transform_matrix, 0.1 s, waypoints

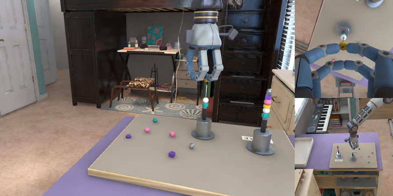R 918 7 185, 0 0 -100, 0 -100 0, 9, tips 18 -14 132, 18 12 131, -18 6 129, -18 -6 129. Base. Camera 631 -570 334, 22 93 -30, 97 -23 0
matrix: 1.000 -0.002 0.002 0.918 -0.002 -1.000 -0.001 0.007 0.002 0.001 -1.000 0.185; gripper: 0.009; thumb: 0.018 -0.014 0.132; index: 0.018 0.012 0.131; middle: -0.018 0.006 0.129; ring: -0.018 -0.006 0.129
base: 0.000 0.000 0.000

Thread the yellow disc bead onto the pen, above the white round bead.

matrix: 1.000 -0.013 -0.002 0.918 -0.013 -1.000 0.004 0.007 -0.002 -0.004 -1.000 0.178; gripper: 0.000; thumb: 0.018 -0.007 0.128; index: 0.018 0.001 0.126; middle: -0.018 0.000 0.126; ring: -0.018 0.000 0.126
